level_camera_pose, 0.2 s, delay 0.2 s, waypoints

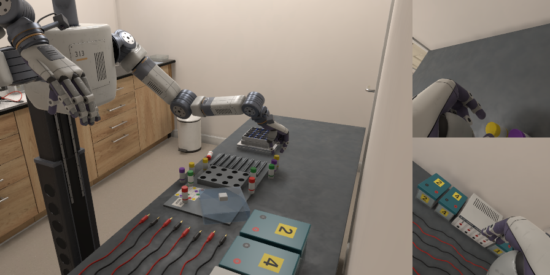R -276 210 652, 0 100 0, 89 0 -45, 96, tips 15 -12 123, 21 106 124, 4 106 125, -13 107 122, -28 104 102. L 269 551 1193, 0 100 0, -95 0 -31, 12, tips 15 -28 124, 16 -66 125, 6 -43 73, -10 -40 65, -21 -39 59. Base. Camera 632, -1 38 92, 100 1 0
R431552413500600500589500455096t500500500i500500500m500500500r500500500l500500500 L567638548500600500405500469012t500500500i500500500m500500500r500500500l500500500 B500500500

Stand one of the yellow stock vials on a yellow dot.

L567643548500600500402500478007t499496501i499504501m500500501l500499501
